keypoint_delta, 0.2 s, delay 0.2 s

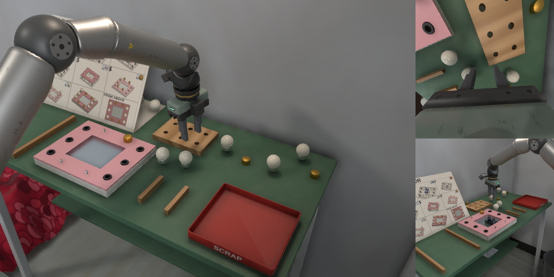R -26 616 890, 9 100 3, 69 -8 72, 41. Base. Camera 702, 2 58 81, 100 -3 0

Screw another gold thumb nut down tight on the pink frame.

R616504479556496488468500522
